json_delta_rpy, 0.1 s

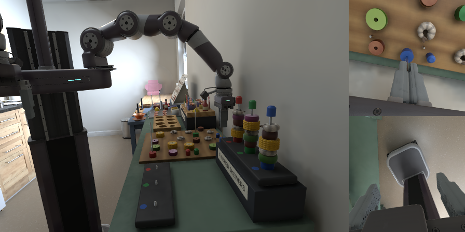R 310 -114 230, 0 0 -100, -26 -97 0, 94. L 398 581 92, 0 -1 -100, -87 48 0, 4. Base. Camera 921 -23 317, -81 55 -23, 57 82 -4

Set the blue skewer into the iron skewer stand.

{"left": {"position": {"x": 0.5, "y": -1.0, "z": 3.7}, "rotation": {"roll": 0.0, "pitch": 0.0, "yaw": 0.3}, "grip": 0.00}}
